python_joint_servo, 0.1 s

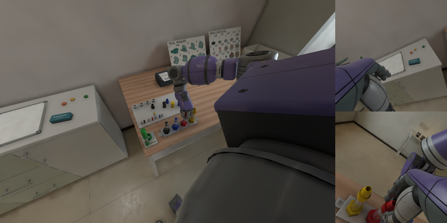R joints 71 72 -75 90 103 -99 -140, 305 -392 98, 0 0 -100, -92 40 0, 19, tips 15 28 125, 24 62 126, 6 62 126, -10 40 66. L joints 96 60 -38 117 73 -106 44, 447 265 445, 0 0 -100, -100 0 0, 96, tips 15 12 123, 21 -106 124, 4 -106 125, -13 -107 122. Torso joints 496. Base. Head -45 50. Camera 104 -54 577, 45 -45 -77, -71 -71 0
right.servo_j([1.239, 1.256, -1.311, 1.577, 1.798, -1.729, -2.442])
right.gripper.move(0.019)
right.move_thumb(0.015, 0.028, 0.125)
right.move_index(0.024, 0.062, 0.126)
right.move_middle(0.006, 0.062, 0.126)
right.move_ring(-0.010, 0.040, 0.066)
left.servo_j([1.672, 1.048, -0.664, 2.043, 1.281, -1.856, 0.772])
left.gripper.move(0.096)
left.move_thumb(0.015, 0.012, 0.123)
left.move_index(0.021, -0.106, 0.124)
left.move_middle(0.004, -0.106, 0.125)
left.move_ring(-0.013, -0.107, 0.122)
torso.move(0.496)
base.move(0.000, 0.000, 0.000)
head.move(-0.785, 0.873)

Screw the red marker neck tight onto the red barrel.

right.servo_j([1.161, 1.344, -1.260, 1.554, 1.979, -1.537, -2.186])
right.gripper.move(0.002)
right.move_thumb(0.017, 0.050, 0.117)
right.move_index(0.023, 0.054, 0.123)
right.move_middle(0.006, 0.053, 0.121)
right.move_ring(-0.010, 0.040, 0.064)
